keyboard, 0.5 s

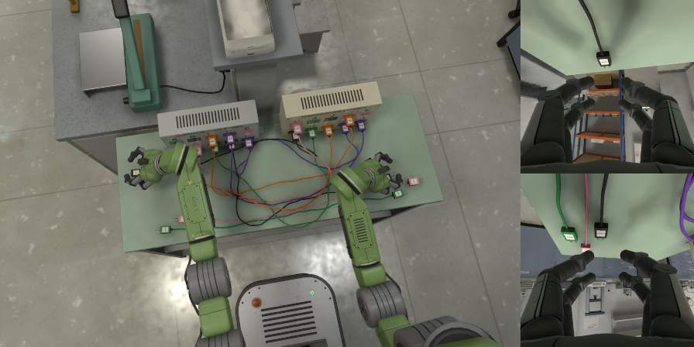R 389 1084 289, 66 68 31, -43 0 90, 36, tips 19 -26 147, 18 26 147, -18 26 147, -18 -26 147. L -377 1084 295, -72 69 9, -12 0 -99, 36, tips 18 26 146, 18 -26 147, -18 -26 146, -18 26 147. Base. Camera 2014, 0 97 25, 100 0 0

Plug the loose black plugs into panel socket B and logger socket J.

R> d2 f18 s5 e9 L> a7 f20 w10 q9 x1
